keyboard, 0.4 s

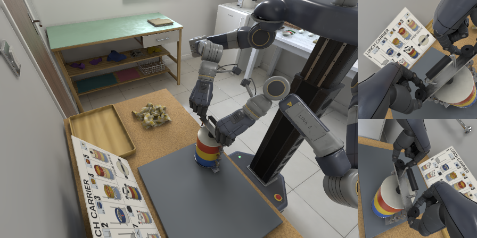R 105 498 545, 0 100 1, -30 0 -95, 10, tips 16 27 124, 16 60 125, 6 45 63, -10 43 56, -22 41 51. L 165 499 418, 0 100 0, 96 0 27, 6, tips 5 -29 125, 26 -55 126, 7 -44 71, -10 -41 64, -22 -40 57. Base. Camera 707, 1 69 72, 100 -2 0

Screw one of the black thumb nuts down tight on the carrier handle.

R> x10 L> thumb -7 11 1 index 8 -10 3
